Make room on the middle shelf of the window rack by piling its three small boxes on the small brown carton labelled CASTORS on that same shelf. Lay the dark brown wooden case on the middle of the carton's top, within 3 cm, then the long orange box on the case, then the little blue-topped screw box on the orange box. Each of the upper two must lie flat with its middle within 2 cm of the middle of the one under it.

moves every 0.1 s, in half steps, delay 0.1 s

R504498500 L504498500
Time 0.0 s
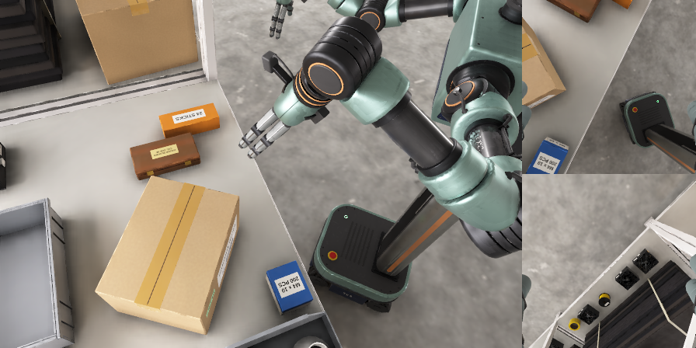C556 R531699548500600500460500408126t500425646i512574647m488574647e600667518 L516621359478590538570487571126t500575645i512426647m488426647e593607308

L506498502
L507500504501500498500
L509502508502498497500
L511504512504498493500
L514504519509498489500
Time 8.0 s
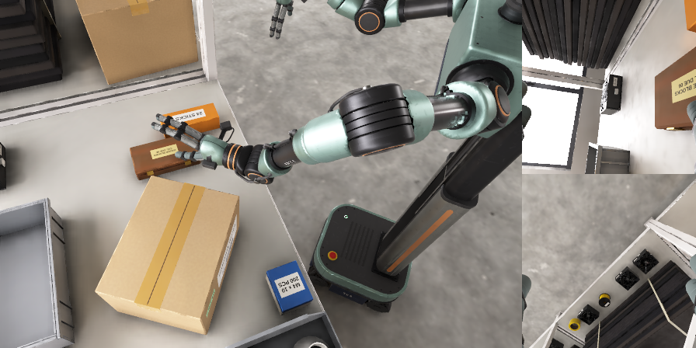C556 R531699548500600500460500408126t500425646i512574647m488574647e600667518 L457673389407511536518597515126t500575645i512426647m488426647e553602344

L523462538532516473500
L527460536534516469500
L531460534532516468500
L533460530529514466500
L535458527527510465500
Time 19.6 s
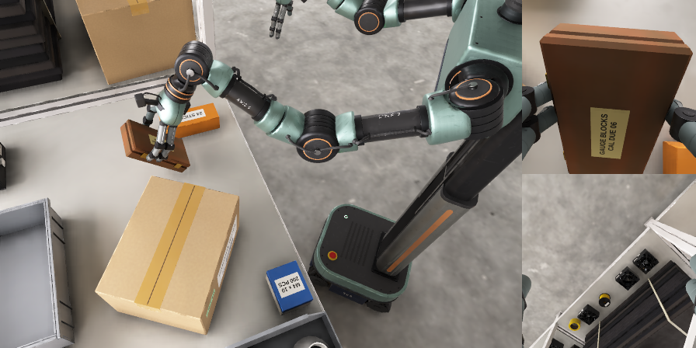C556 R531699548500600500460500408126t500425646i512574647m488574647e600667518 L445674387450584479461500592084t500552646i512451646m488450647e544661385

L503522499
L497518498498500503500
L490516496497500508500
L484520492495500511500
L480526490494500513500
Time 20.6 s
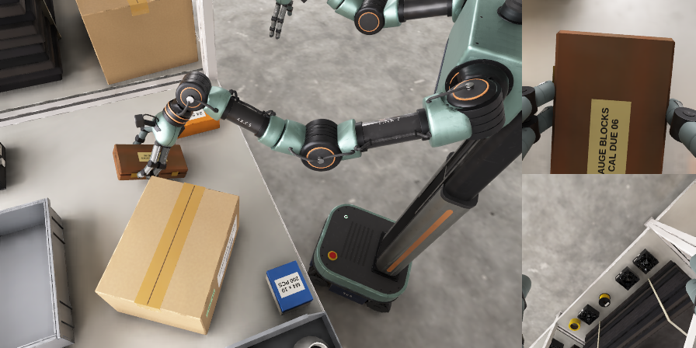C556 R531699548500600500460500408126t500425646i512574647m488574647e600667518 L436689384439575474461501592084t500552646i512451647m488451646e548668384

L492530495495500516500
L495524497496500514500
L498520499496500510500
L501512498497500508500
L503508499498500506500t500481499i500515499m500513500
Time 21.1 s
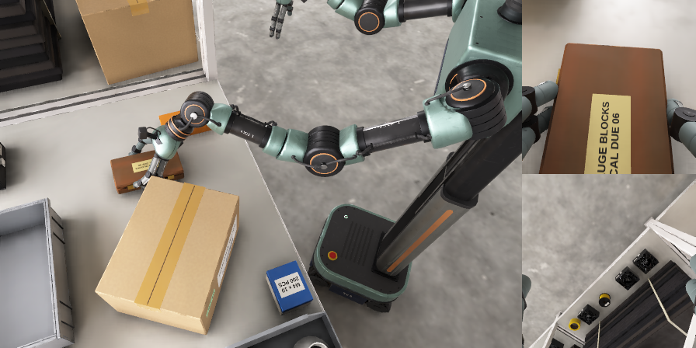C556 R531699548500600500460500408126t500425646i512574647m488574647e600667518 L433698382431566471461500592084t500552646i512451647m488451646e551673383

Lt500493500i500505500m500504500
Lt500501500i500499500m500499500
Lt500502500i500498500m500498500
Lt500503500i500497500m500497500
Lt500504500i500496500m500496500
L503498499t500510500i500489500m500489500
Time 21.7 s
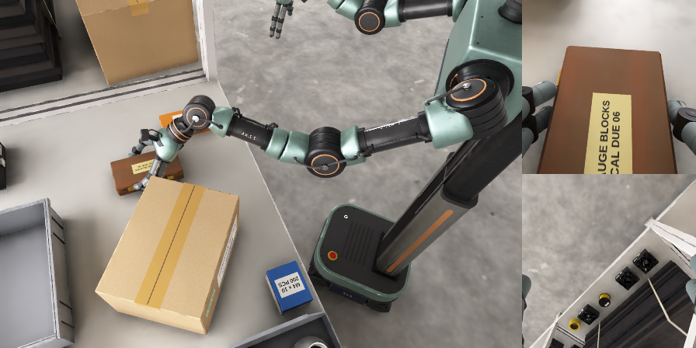C556 R531699548500600500460500408126t500425646i512574647m488574647e600667518 L433699382430564470461500592090t500555645i512449647m488449646e551674383

Lt500510500i500487500m500487500
Lt500509500
hold
Lt500501500
Lt500499500
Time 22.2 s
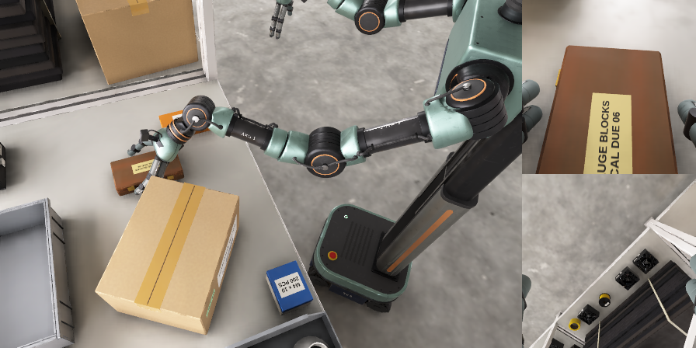C556 R531699548500600500460500408126t500425646i512574647m488574647e600667518 L432699382430565470461500592115t500568646i512435647m488435646e551674383

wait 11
L503496499
hold
hold
hold
L517498506
L530498512t500496500i500504500m500505500
L535500515t500495500i500505500m500506500
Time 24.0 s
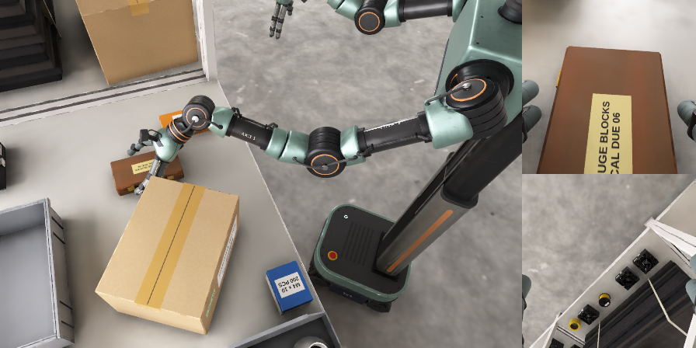C556 R531699548500600500460500408126t500425646i512574647m488574647e600667518 L433699382430564470461500592115t500567645i512435647m488435646e552675383

L529498511
L519500507t500497500i500505500m500506500
L511500505t500498500i500505500m500506500
Lt500498500i500505500m500506500
L504496500t500497500i500505500m500506500
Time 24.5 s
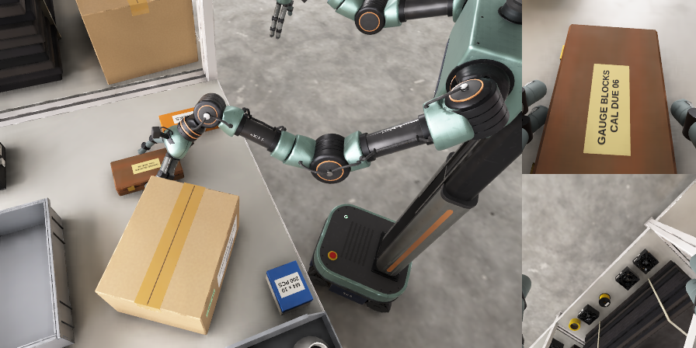C556 R531699548500600500460500408126t500425646i512574647m488574647e600667518 L439700385430564470461500592101t500561646i512442647m488443646e555680383

Lt500497500i500505500m500506500
Lt500496500i500505500m500506500
Lt500496500i500505500m500501500
Lt500496500i500505500
L503496502t500496500i500501500
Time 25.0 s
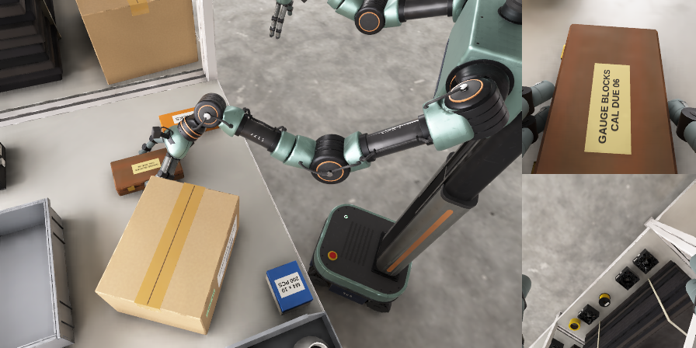C556 R531699548500600500460500408126t500425646i512574647m488574647e600667518 L439700385430565470461500592090t500556646i512449647m488449646e556680383

Lt500496500i500499500
Li500504500m500505500
Lt500487500i500513500m500513500
Lt500478499i500521499m500521500
Lt500475498i500522499m500521499
Lt500473498i500522499m500522499
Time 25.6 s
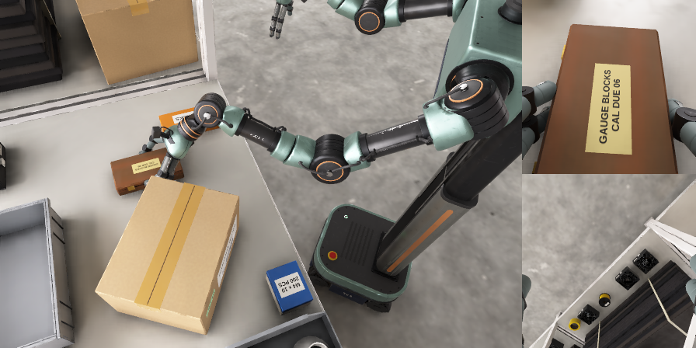C556 R531699548500600500460500408126t500425646i512574647m488574647e600667518 L439700385430565470461500592084t500552645i512451647m488451646e555680383

hold
L504492500
L504474500t500472497
L506448499
L507412497
L516388494499498502500
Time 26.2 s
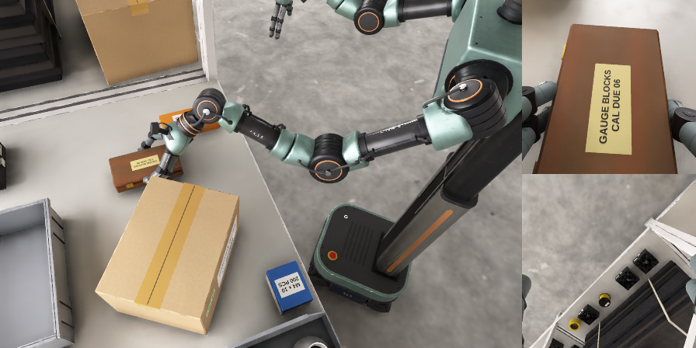C556 R531699548500600500460500408126t500425646i512574647m488574647e600667518 L439694385430565470461500592084t500552645i512451647m488451647e555679383

L524376489499494502500
L530380483499492502500
L534384472499490502500
L537396460500490500500
L541410438500490500500
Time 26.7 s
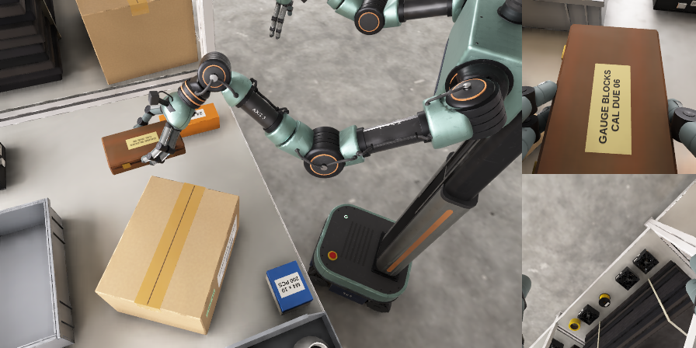C556 R531699548500600500460500408126t500425646i512574647m488574647e600667518 L444666380431564466456500590084t500552645i512451647m488451647e550672382

L544428419500490500500
L548452402500490500500
L546468394500492500500
L545480391500492500500
L547484392500490500500
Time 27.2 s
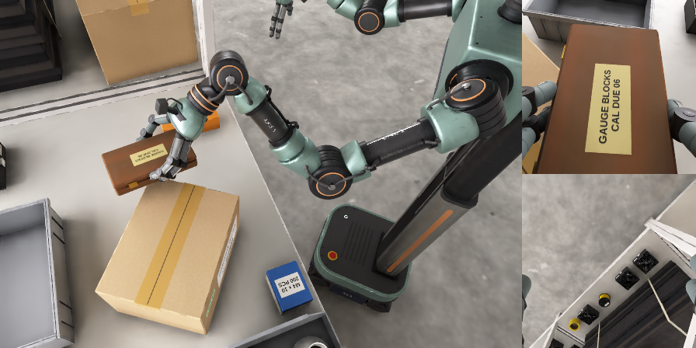C556 R531699548500600500460500408126t500425646i512574647m488574647e600667518 L454653361434564461450500586084t500552645i512451647m488451647e550669365

L547488395500490500500
L549492396500490500500
L548496398500490500500
L543502406500490500500
L533510429500492500500
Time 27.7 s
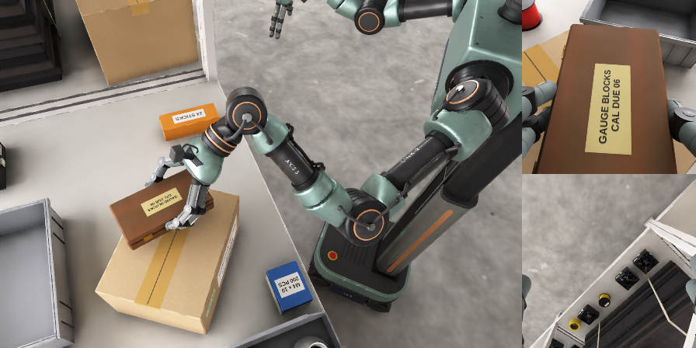C556 R531699548500600500460500408126t500425646i512574647m488574647e600667518 L465652331438564456442500582084t500552645i512451647m488451647e561662335

L524518458
L514512485
L508502498
hold
hold
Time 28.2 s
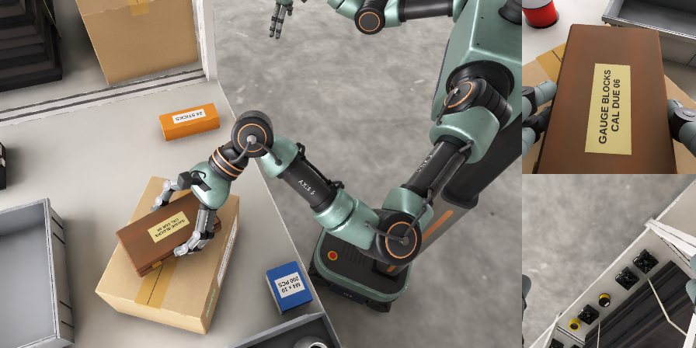C556 R531699548500600500460500408126t500425646i512574647m488574647e600667518 L469656323439565454440500580084t500552645i512451647m488451647e570655321

hold
hold
L510494499
L510494499
hold
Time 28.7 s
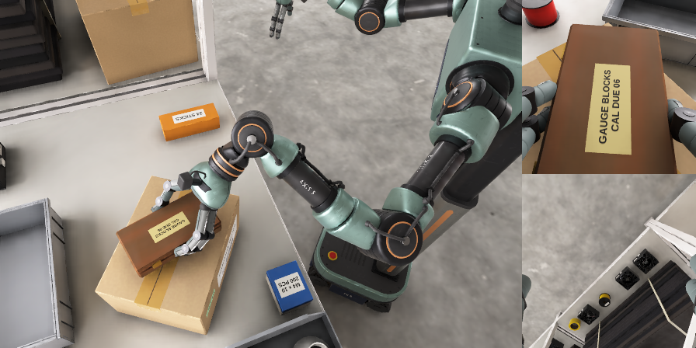C556 R531699547500600500460500408126t500425646i512574647m488574647e600667518 L469656323439565454440500580084t500552645i512451647m488451647e570654321

L509492501
hold
hold
L504506500
L500518500
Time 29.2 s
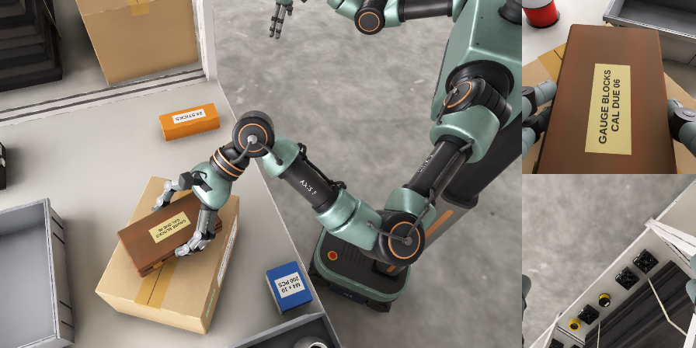C556 R531699548500600500460500408126t500425646i512574647m488574647e600667518 L469656322439565454440500580084t500552645i512451647m488451647e571653320

L502522501
L503516502
L506512502
L506510502t500480499i500517499m500516499
Lt500493500i500506500m500506500
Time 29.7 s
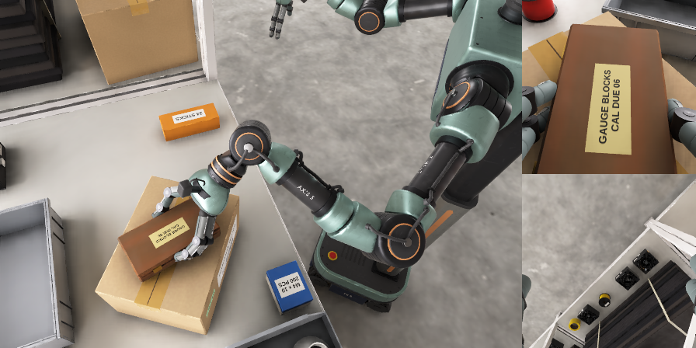C556 R531699548500600500460500408126t500425646i512574647m488574647e600667518 L468662322439565454440500580084t500552645i512451647m488451647e572655320

Lt500501500i500499500m500499500
Lt500502500i500498500m500498500
L504498500t500502500i500497500m500497500
Lt500503500i500496500m500496500
Lt500511500i500488500m500489500
Lt500511500i500487500m500488500
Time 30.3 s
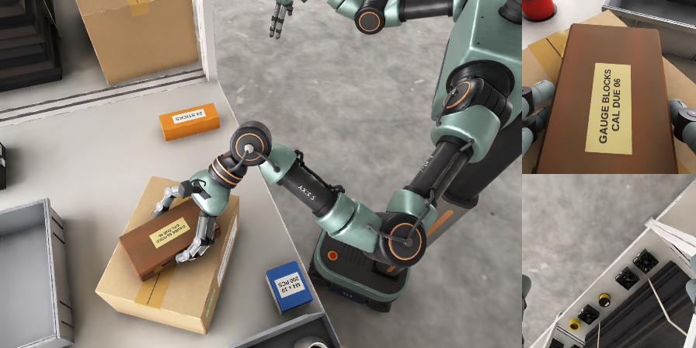C556 R531699548500600500460500408126t500425646i512574647m488574647e600667518 L468662322439565454440500580091t500556645i512447647m488447647e572655320

hold
hold
Lm500498500
hold
hold
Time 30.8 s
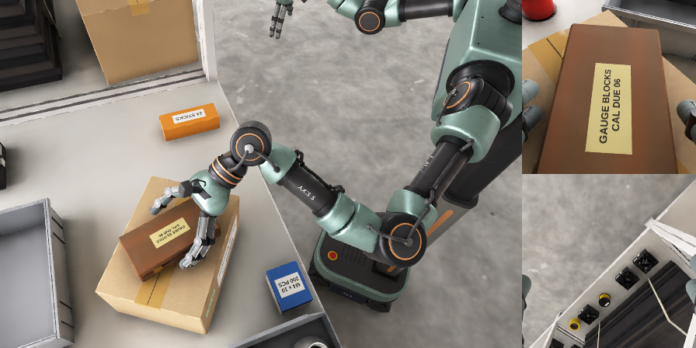C556 R531699548500600500460500408126t500425646i512574647m488574647e600667518 L468662322439565454440500580114t500566645i512435647m488435647e572655320

hold
L503498502
hold
L503498502
hold
hold
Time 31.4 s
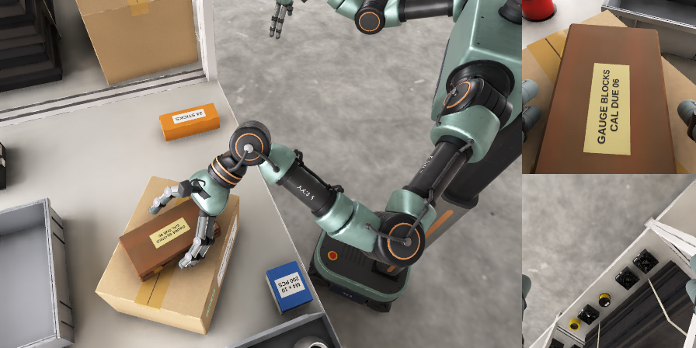C556 R531699548500600500460500408126t500425646i512574647m488574647e600667518 L468662323439565454440500580115t500567645i512435647m488434647e572656320

L514478509
L522458521
L526442545499502502500
L521442568498504503500t500494500i500504500m500504500
L507450590496508502500t500487500i500511500m500512500
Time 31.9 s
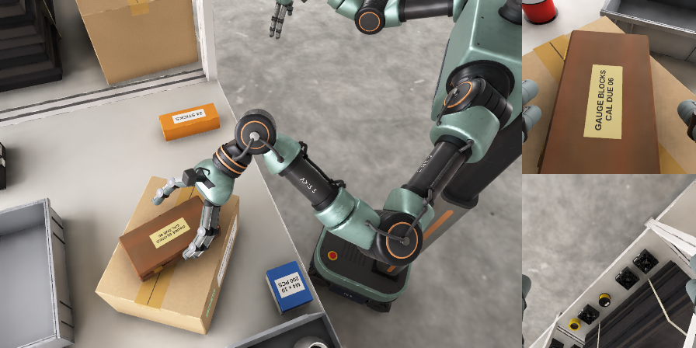C556 R531699547500600500460500408126t500425646i512574647m488574647e600667518 L471656327438564454440500580115t500567645i512435647m488434647e570656322

L494466600496510502500t500488500i500511500m500512500
L488482606498510503500t500492500i500510500m500510500
L488494606497510505500t500496500i500504500
L489504607498510503500t500503501i500501500m500502500
L491512603499510502500t500496501i500508500m500508500
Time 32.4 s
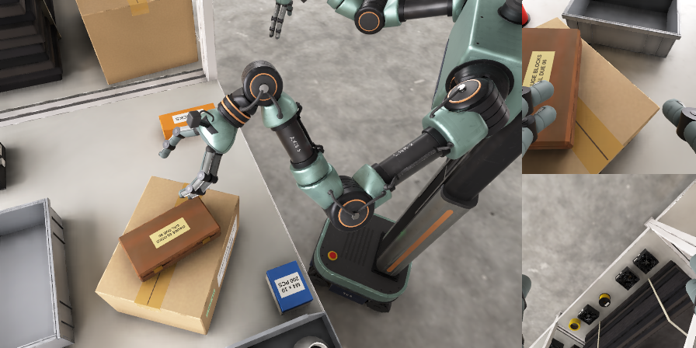C556 R531699548500600500460500408126t500425646i512574647m488574647e600667518 L468649352433562458447500585088t500553645i512448647m488448647e556669348

L492522606499508502500t500498500i500502500m500501500
L493528604499508502500t500494500i500505500m500505500
L493532604500508500500t500500499i500498500m500497500
L494532600503508499500
L495536598503506499500
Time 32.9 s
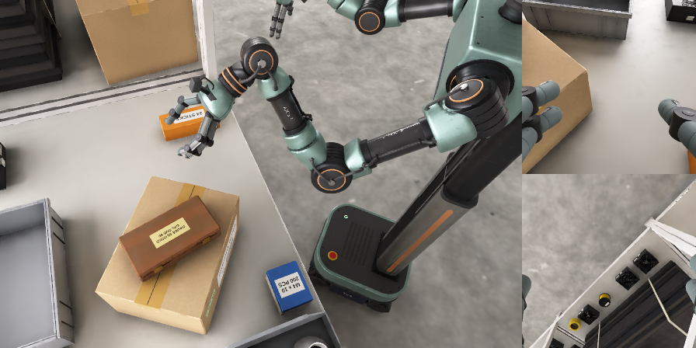C556 R531699548500600500460500408126t500425646i512574647m488574647e600667518 L466654376430561463453500588081t500550646i512452647m488452647e554678377

L495538601500506500500
L498540600500506500500
L497540598501506498500
L498544600501506498500
L497544598500506500500
